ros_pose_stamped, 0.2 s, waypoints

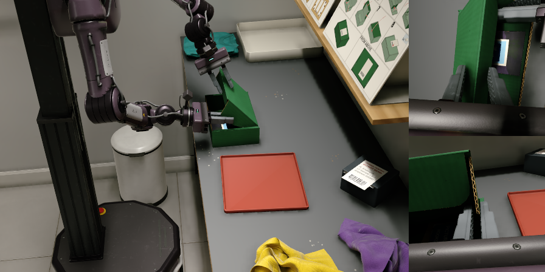R 453 -135 901, 99 -2 -14, -2 -100 -3, 9. L 453 -28 958, 38 -33 -87, -92 -4 -39, 30. Base. Camera 277 -1600 1870, 5 82 -57, 100 -9 -4
right_pose: {position: {x: 0.4525, y: -0.1354, z: 0.9011}, orientation: {x: -0.755, y: 0.017, z: -0.655, w: 0.004}}
right_gripper: {position: 0.0090}
left_pose: {position: {x: 0.4527, y: -0.0277, z: 0.9576}, orientation: {x: -0.672, y: 0.694, z: -0.258, w: 0.022}}
left_gripper: {position: 0.0300}
base: {forward: 0.0000, left: 0.0000, turn_left: 0.000}

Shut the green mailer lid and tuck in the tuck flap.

right_pose: {position: {x: 0.4186, y: -0.1350, z: 0.9056}, orientation: {x: -0.754, y: 0.018, z: -0.657, w: 0.005}}
right_gripper: {position: 0.0122}
left_pose: {position: {x: 0.4530, y: -0.0277, z: 0.9575}, orientation: {x: -0.671, y: 0.696, z: -0.256, w: 0.018}}
left_gripper: {position: 0.0269}
base: {forward: 0.0000, left: 0.0002, turn_left: 0.001}
